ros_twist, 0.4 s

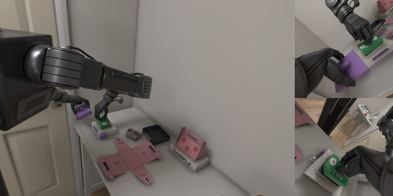R 468 -103 96, 17 0 -99, -76 64 -13, 7, tips 12 29 104, 19 49 105, 5 49 105, -9 35 47, -18 35 43. L 485 39 114, 26 -23 -94, -72 60 -34, 69, tips 14 2 104, 20 -80 105, 5 -80 106, -9 -36 47, -19 -35 43. Base. Camera -305 -516 639, 89 19 -42, 25 -96 9

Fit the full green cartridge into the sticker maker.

right_twist: {linear: {x: 0.008, y: -0.002, z: -0.025}, angular: {x: 0.01, y: 0.17, z: 0.00}}
right_gripper: {position: 0.000}
right_thumb: {thumb_x: 0.000, thumb_y: 0.000, thumb_z: 0.000}
right_index: {index_x: 0.000, index_y: 0.000, index_z: 0.000}
right_middle: {middle_x: 0.000, middle_y: 0.000, middle_z: 0.000}
right_ring: {ring_x: 0.000, ring_y: 0.000, ring_z: 0.000}
right_little: {little_x: 0.000, little_y: 0.000, little_z: 0.000}
left_twist: {linear: {x: 0.000, y: 0.000, z: 0.000}, angular: {x: 0.00, y: 0.00, z: 0.00}}
left_gripper: {position: 0.054}
left_thumb: {thumb_x: -0.004, thumb_y: 0.000, thumb_z: 0.000}
left_index: {index_x: 0.000, index_y: 0.000, index_z: 0.000}
left_middle: {middle_x: 0.000, middle_y: 0.000, middle_z: 0.000}
left_ring: {ring_x: 0.000, ring_y: 0.000, ring_z: 0.000}
left_little: {little_x: 0.000, little_y: 0.000, little_z: 0.000}
cmd_vel: {linear: {x: 0.000, y: 0.000}, angular: {z: 0.000}}
